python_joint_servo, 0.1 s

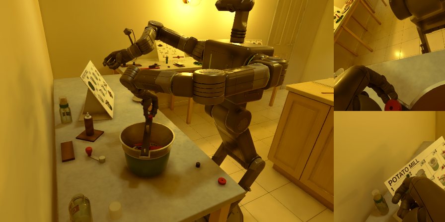R joints 120 57 -118 123 -137 86 -17, 526 -296 333, 74 20 -64, 25 -97 0, 27, tips 16 17 106, 16 76 107, 6 44 74, -10 40 66, -22 39 60. L joints 89 10 -95 73 -53 82 90, 398 -40 170, 0 0 -100, 85 53 0, 23, tips 16 -25 124, 24 -62 126, 7 -64 125, -10 -40 66, -22 -39 59. Torso joints 376. Base. Camera 722 721 584, -43 -80 -43, -89 45 5
right.servo_j([2.095, 0.991, -2.053, 2.148, -2.391, 1.495, -0.304])
right.gripper.move(0.027)
right.move_thumb(0.016, 0.017, 0.106)
right.move_index(0.016, 0.076, 0.107)
right.move_middle(0.006, 0.044, 0.074)
right.move_ring(-0.010, 0.040, 0.066)
right.move_little(-0.022, 0.039, 0.060)
left.servo_j([1.547, 0.182, -1.666, 1.277, -0.919, 1.431, 1.573])
left.gripper.move(0.023)
left.move_thumb(0.016, -0.025, 0.124)
left.move_index(0.024, -0.062, 0.126)
left.move_middle(0.007, -0.064, 0.125)
left.move_ring(-0.010, -0.040, 0.066)
left.move_little(-0.022, -0.039, 0.059)
torso.move(0.376)
base.move(0.000, 0.000, 0.000)

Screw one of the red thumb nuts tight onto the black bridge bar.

right.servo_j([2.096, 0.993, -2.052, 2.150, -2.391, 1.495, -0.304])
right.gripper.move(0.028)
right.move_index(0.017, 0.077, 0.107)
right.move_little(-0.021, 0.039, 0.060)
left.servo_j([1.550, -0.012, -1.683, 1.058, -0.969, 1.772, 1.095])
left.gripper.move(0.006)
left.move_thumb(0.016, -0.046, 0.118)
left.move_index(0.022, -0.052, 0.122)
left.move_middle(0.006, -0.054, 0.122)
left.move_ring(-0.010, -0.040, 0.063)
left.move_little(-0.021, -0.039, 0.056)
